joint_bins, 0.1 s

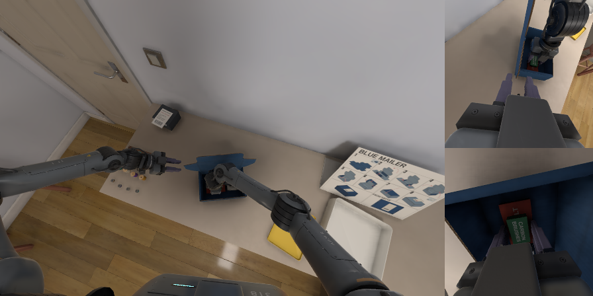R joints 34 -2 -79 52 -54 -47 21, 343 53 899, 0 0 -100, 98 18 0, 50. L joints 69 63 -120 97 -12 22 44, 400 236 1077, 11 -72 -68, -98 -19 4, 29. Torso joints 732. Base. Head 5 69. Camera 216 5 1839, 36 3 -93, 9 -100 0

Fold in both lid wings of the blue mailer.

128 131 132 138 119 123 135 136 128 128 128 128 128 128 128 79 128 128 128 128 128 128
